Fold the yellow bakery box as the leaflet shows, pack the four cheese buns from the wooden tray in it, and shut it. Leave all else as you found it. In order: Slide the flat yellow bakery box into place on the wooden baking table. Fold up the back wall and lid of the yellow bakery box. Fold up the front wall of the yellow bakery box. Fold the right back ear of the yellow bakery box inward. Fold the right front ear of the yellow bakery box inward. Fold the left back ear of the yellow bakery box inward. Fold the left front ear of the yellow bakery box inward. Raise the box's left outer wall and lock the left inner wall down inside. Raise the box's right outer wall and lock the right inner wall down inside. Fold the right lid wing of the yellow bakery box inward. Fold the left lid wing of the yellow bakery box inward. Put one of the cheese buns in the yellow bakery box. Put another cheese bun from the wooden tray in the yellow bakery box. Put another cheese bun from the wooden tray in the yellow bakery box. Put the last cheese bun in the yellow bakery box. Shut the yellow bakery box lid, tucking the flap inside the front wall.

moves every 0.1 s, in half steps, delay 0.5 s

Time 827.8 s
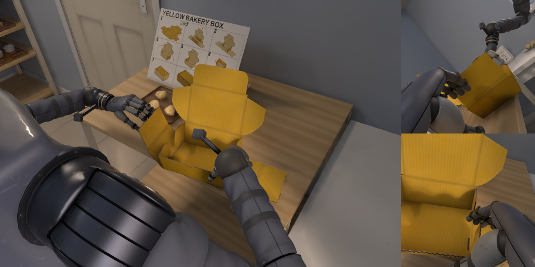C541 R507661400464589527561501579088t515496625i521598626m504600626r488601622l472600605e533629290 L444659449571564471446576535064t515493625i521414626m504414625r488413622l472411609e352627416

hold
hold
hold
R500488500 L499498496500494500500
R500476500t500498499i500503499m500503499r500503498l500504498 L495498491500490500500
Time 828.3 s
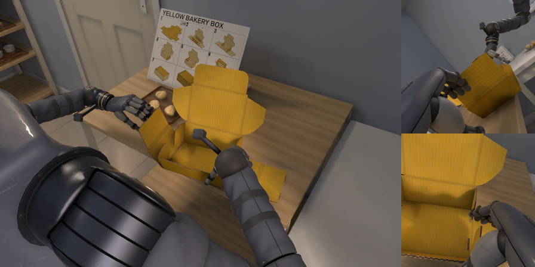C541 R507661400464589527561501579096t515487623i521606624m504607625r488607622l472602603e533629290 L444659449571564471446576535064t515493625i521414626m504414625r488413622l472411609e352627416

R502466500t499489494i500512493m500512493r500507495l499513491 L492498486500488500500
R503460507498498500500t500487493i500511493r500508495 L492498486500486500500
R510470522495494503500t499491495i500509494r500509495l500508494 L494498489500486500500e467496482
R518486536493488505500i500506496l500503497 L495498491500488500500e472494487
R522496540491486505500i500502498r500504498
R518498536491488505500t499500499
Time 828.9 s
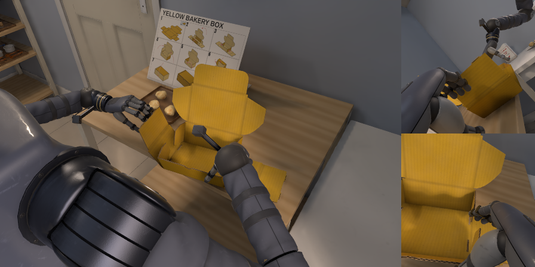C541 R507658400464589527561501579096t515486622i521608623m504609624r488609620l472605602e534629291 L444658448572564474444576532064t515493625i521414626m504414625r488413622l472411609e349627414

R513500529495492503500t501500499
R509500520498494502500
R505498509498496502500
hold
hold
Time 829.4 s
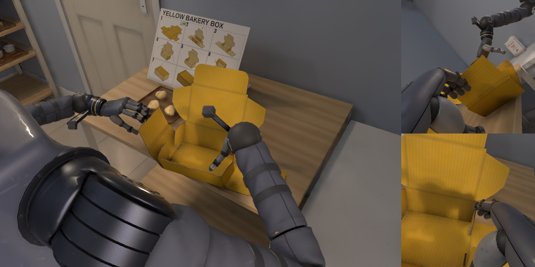C541 R511652408459589519554507584096t514475616i521619616m504619618r488619614l472616593e537625300 L443658446574564481441576526064t515493625i521414626m504414625r488413622l472411609e342627410

hold
R498518498t500497498i500502498m500503497r500503498l500502498
R494534497500498500500
R494534497r500502498
R496526497498498502500
R494518487496500501500m501500501
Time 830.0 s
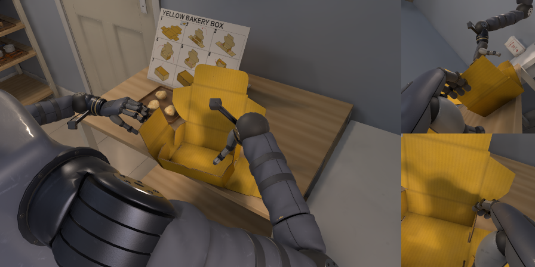C541 R512652411457589515550511586096t515475616i521619616m504619618r488619614l472616593e538624305 L443658446574564481441576527064t515493625i521414626m504414625r488413622l472411609e342627410

R490512474496502501500
R489510472
R490510476i497500501m502497502
R492510485502500498500m503496502
R497508493507500497500i497500500 L500500500
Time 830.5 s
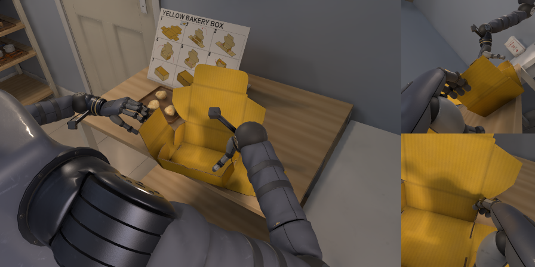C541 R511659410456589514549511586096t515472614i522621614m503622615r488622612l472618591e537626304 L443658446574564481441576527064t515493625i521414626m504414625r488413622l472411609e342627410

R498508498509500497500m503496501e499500484
R498508498509500497500i497500499m503496501e499500484
R498508498509500497500i496501499m504496501
R498506498507500497500m504496501
R498504498504500499500m504496501
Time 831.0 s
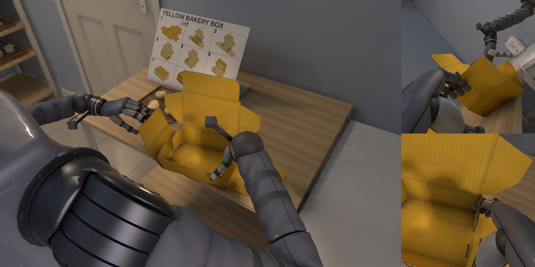C541 R509661405457589514550511586096t515472614i522621615m503624615r488622612l472618591e536627298 L443658446574564481441576527064t515493625i521414626m504414625r488413622l472411609e342627410

R500502500t500504503i497496503m503493504r500496503l500498502
R502500502t500512507i499488507m502487508r500488508l500491508
R504498503i499488508r500488508
R503500505t500507504m501488507r500489506l500490508
R503500505t500500499i498500499m501500499r500498501l500497502
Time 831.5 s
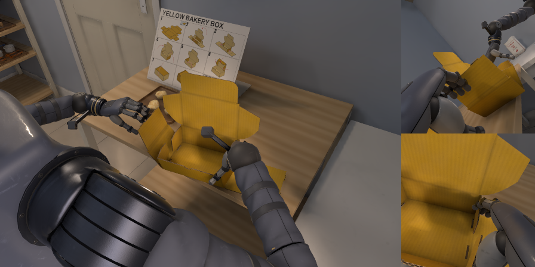C541 R509663404460589521551502586096t515472614i522620615m503623615r488622612l472618591e535628294 L443658446574564481441576527064t515493625i521414626m504414625r488413622l472411609e342627410

R502500502i498501498
R504500503t500500499i498496501m502497501r500500501l500499501
R503496505t500507502i499495501m502495502r500497501l500499501
R503496505t500508503i499496501r500495501l500498501
Rt500509503i499498500m501495502r500495501l500497502
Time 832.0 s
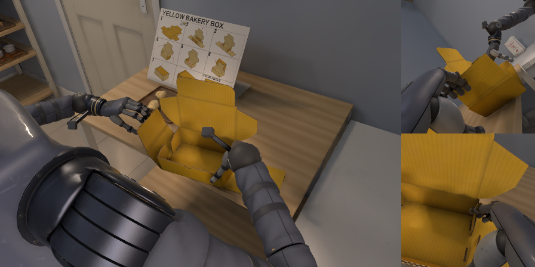C541 R510662405461589523551500586096t516482620i523610622m503613622r488610620l471609599e535627294 L443658446574564481441576527064t515493625i521414626m504414625r488413622l472411609e342627410

Rt500508503i499499500m501495502r500496500
Rt500508502i500499500m501494502r500497500
R500500500t500508502m501494502r500498500l500499500
Rt500508502i500501500m501494502r500498500
Ri500501500r500497500l500498501
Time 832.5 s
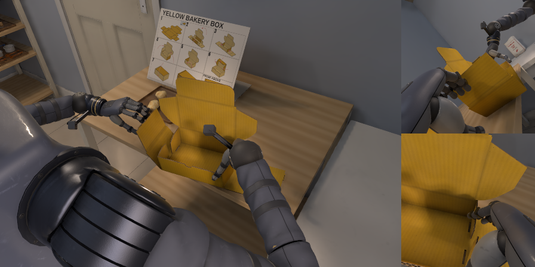C541 R510662406460589523551501586096t515485620i521602625m503611623r488608621l472605602e536627295 L443658446574564481441576527064t515493625i521414626m504414625r488413622l472411609e342627410

Rt500503501i500502499
Rt500504502i499499500m500491500r500496500l500497502
Ri499498499m500492500r500493500l501494503
Rt499501501i500501498
Rt499499501m501499500 Lm500501500r500501500l500499500
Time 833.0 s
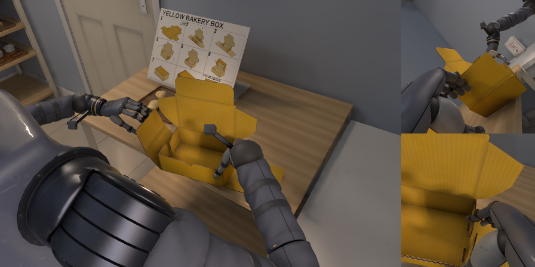C541 R511662406460589522551501586089t516496623i521594628m504604625r488602621l472600604e536627295 L443658446574564481441576527064t515493625i521414626m504414625r488413622l472411609e342627410

Rt500497500i500504498 L497498495500498500500t500496500i500504500m500505500r500505500l500503500
Rr500498500l500499501 L492496488500494500500l501503500
Ri499503499 L487494484500494498500t500496500i500505500m500504500r500504500e478506474
Rt500499500 L487492484500494498500t500500499i500501500m500501500r500502500l500500499e481510470
L503488482500496502500t500493500i500504500m500502500l499500498
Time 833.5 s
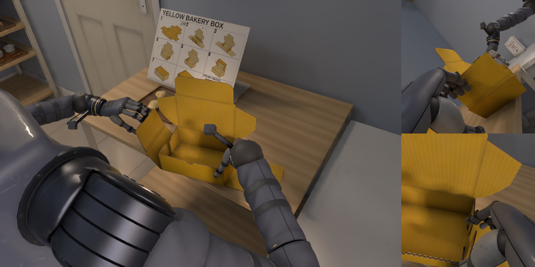C541 R511662406460589522551501586080t516498625i521590628m503597626r488595621l472596607e536627295 L443658446574564481441576527064t515493625i521414626m504414625r488413622l472411609e342627410

L527478482501498504500t500498500i500501500m500501500l499496498
L546470481505500509500t500493500i500504500m500502500l499500498
L559466477506500513500t500501500i500499500m499500500
L563470474506500515500m500499500
L565478475507500517500m500499500
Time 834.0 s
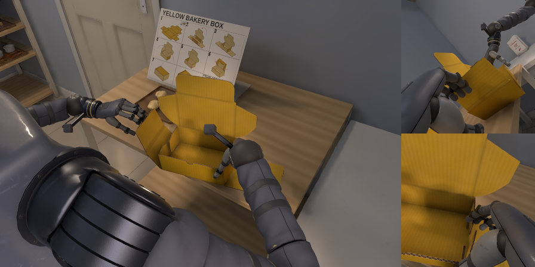C541 R511662406460589522551501586086t515495625i522593626m503599625r488591621l473593608e536627295 L440657443576564485440577524055t515489624i521419626m504419625r488419622l474418611e338627405

L561486478507500517500e525476543
Rt500499500 L552494480507500517500
Ri499503500 L543500483507500517500
L537506486506498515500
L530514489506498513500
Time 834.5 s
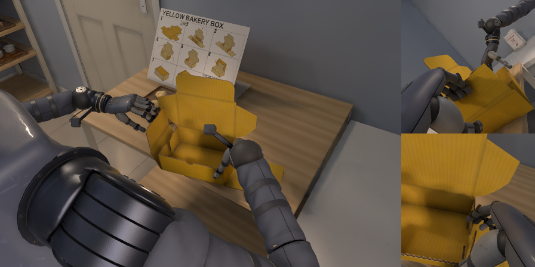C541 R511662406460589523551501586087t515493625i522593626m503599625r488591621l473593608e536627295 L453650437569571488433569526050t515485624i521420626m504420625r488419622l473418609e339625410

Rt500496499i499512498m501507500r500516500l499512494 L526522492504500513500
L519526495503500509500
Rt500496499i499510498m501506500 L510528500502500502500
Ri499506498m501503500l500502499 L504522501
hold
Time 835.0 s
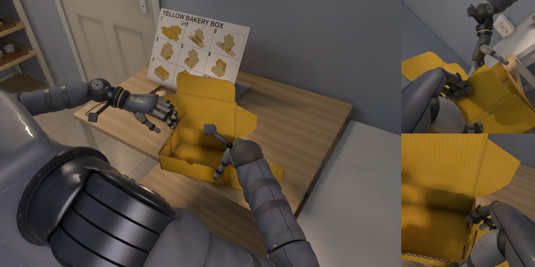C541 R511662406460589523551501586089t515492624i522593626m503599625r488591621l473593608e536627295 L465649433557582493423556530051t515486624i521421626m504420625r488419622l472418609e347619421

Ri498503499m502501500 Li500503499
Rm502500500 L500500500i500504499
Rm502499500
Rl500501500 Li500504500
Ri497501499m502498500 L500504502
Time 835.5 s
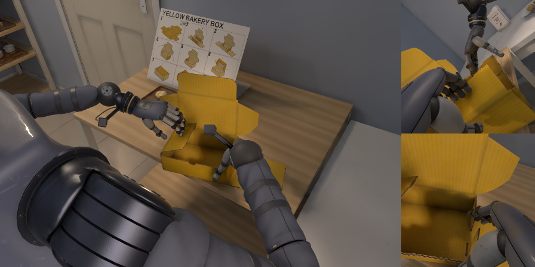C541 R511662406460589523551501586096t515488623i522605624m503607625r488607621l472605602e536627295 L470655431551586495419550531053t515486624i521417626m504420625r488419622l472418609e352620422

hold
R500502502m503497500 L500504500
Rm503497501 Li500503501
Rm503497501
Ri497501500
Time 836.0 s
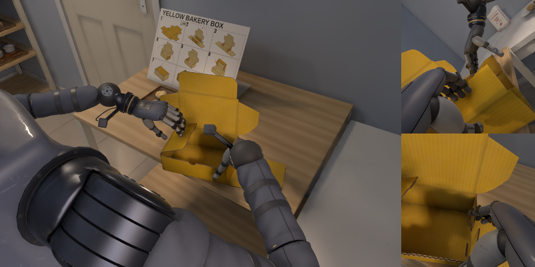C541 R511662406460589523551501586096t515488623i522607624m503608625r488607621l472604602e536627295 L470655431551586495419550531052t515487624i521419625m504420625r488419622l472418609e352621422

Rm503496501 Li500503500
Rt500501501r500498500l500498501
Rt500504501i499496501m501494500r500495500l500496502
Ri499496501r500495500l500496502 Li500503499
Rt500506501i499496501r500495500
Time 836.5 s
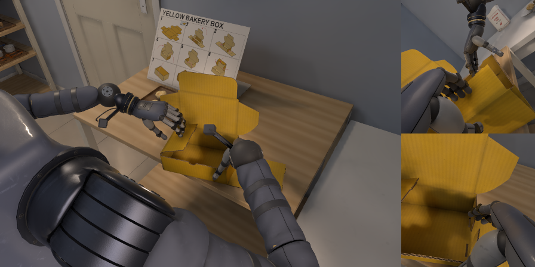C541 R511662406461589523551501586096t515488623i522606624m503608625r488607621l472603603e535627295 L470655431551586495419550531052t515487624i521420626m504420625r488419622l472418609e352621422

R500500500500498500500t500505501i499496500m501494501r500496500
R500500500t500502501i499499500m501498501r500495500l500501500
Rt500504502i499498501m501498501
Rt500504501m501498500
Rr500501500l500502499
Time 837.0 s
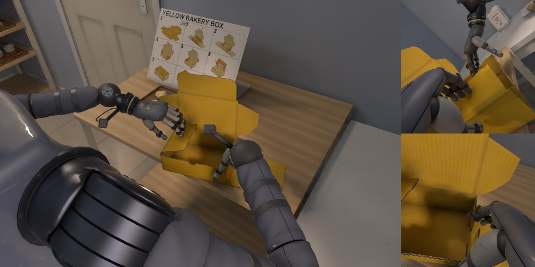C541 R511662406460589523551501586096t515491624i522602625m503605625r488602621l473597606e535627295 L470655431551586495419550531052t515487624i521420626m504420625r488419622l472418609e352621422

Li500501500
hold
hold
hold
hold
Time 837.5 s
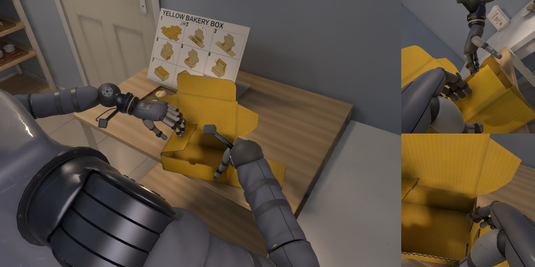C541 R511662406460589522550501587089t515497626i522599626m503602625r488597621l473597606e536627295 L470655431551586495419550531051t515487624i521421625m504420625r488419622l472418609e352621422

hold
Li501501501
hold
R500500500 L500500500
hold
Li500500499
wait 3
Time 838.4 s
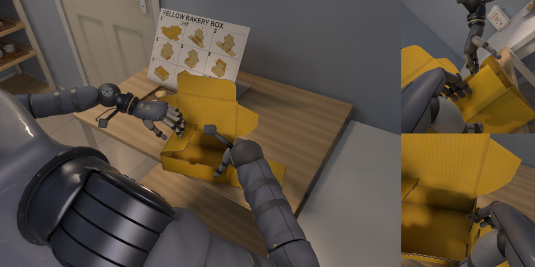C541 R511662406460589522550501587087t515498626i521598627m503602625r488598621l473599605e536627295 L470655431551586495419550531052t515487624i521421626m504420625r488419622l472418609e352621422

L500502498
Li500500501
hold
hold
hold
R500504500
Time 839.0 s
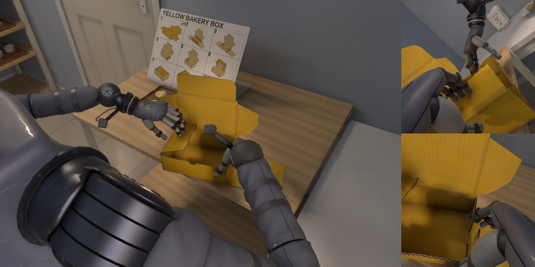C541 R511662406460589522550501587087t515498626i521598627m503602625r488598621l473599605e536627295 L470655431551586495419550531052t515487624i521420625m504420625r488419622l472418609e352621422

R502508500r500498500l500498501
R504508503
R503504505i499500499 Li500499499
R503504507
R503504507
Ri499501499m501498500r500499500l500499501
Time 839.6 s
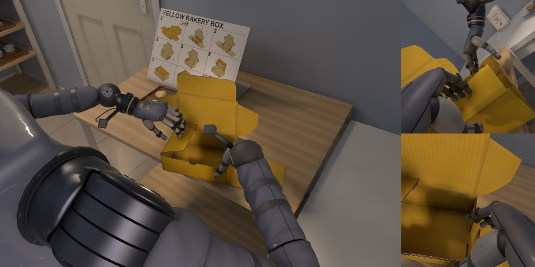C541 R511662406460589522550501587087t515498626i521598627m503602625r488598621l473599605e536627295 L470655431551586495419550531052t515487624i521420626m504420625r488419622l472418609e352621422

Li500501500
hold
Rt500501500r499499500
hold
Rm501497501r500499500 Li501501501
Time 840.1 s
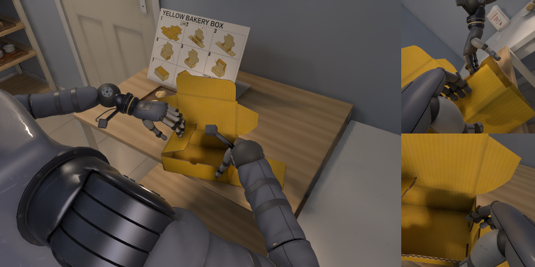C541 R512663407461589523550500586086t515497625i522595626m503602625r488596621l473597606e535627296 L470655431551586495419550531052t515487624i521419625m504420625r488419622l472418609e352621422

Rt500503500i499500500l499501500
Rt500504500
Ri499499500m501496500r500499500 Li500501500
Rt500503500
Rt500503500i499499500m501495500r500498500l500499500
Ri499499500
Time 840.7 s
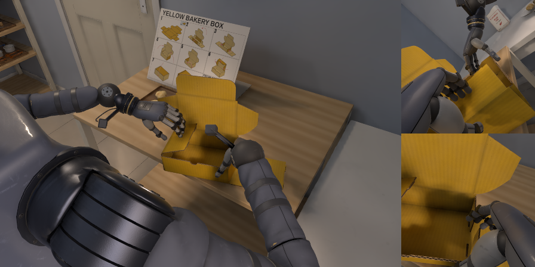C541 R512663407461589523550500587085t515498625i522595626m503601625r487594621l473594607e535627296 L470655431551586495419550531052t515487624i521419625m504420625r488419622l472418609e352621422

Rt500503501i499499500r500498500l500499501
Ri499499500m501495501
R500500500t500503500i499499500
Rt500503500 Li500502500
Rm501496500
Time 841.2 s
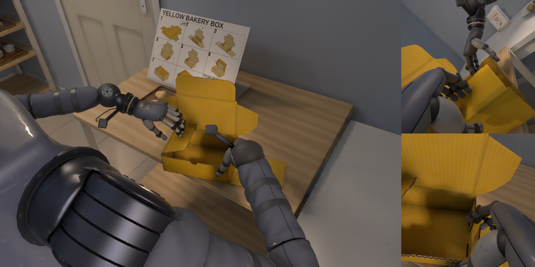C541 R511663407460589522550500587080t515502625i522593626m503600625r488593621l472594607e535627296 L470655431551586495419550531052t515487624i521420626m504420625r488419622l472418609e352621422

hold
L500502500500498500500i500502499
L500504500500496500500
Rl500499500 L500506500500494500500
L500506500500494498500
L500506500500494498500
L500508500500494498500
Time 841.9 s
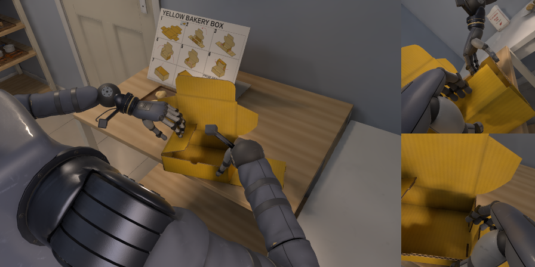C541 R511663407460589522550501587077t515503625i522592626m503598625r488591621l472593608e535627296 L470655431551586495419550531052t515487624i521420626m504420625r488419622l472418609e352621422

L495512503498496498500i500502501
L491512507498498498500
L493508505
hold
Li499504500
